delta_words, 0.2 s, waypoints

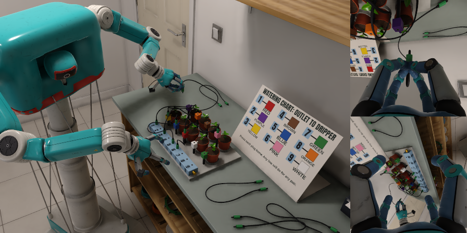R -74 755 808, 48 76 44, -77 12 63, 100, tips 0 -57 124, 57 0 123, 0 57 123, -57 0 123. L 24 784 1309, 73 66 19, -63 54 56, 1, tips 0 5 119, 5 0 118, 0 -9 121, -9 0 121. Base. Camera 1003, 0 59 81, 100 0 0

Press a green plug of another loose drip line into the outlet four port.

R right 0 tipaway 0 open 1t500500500i500500500m500500500r500500500 L left 17 down 17 near 58 tipaway 0 close 1t500488492i480500485m500525481r526500481 B500500500
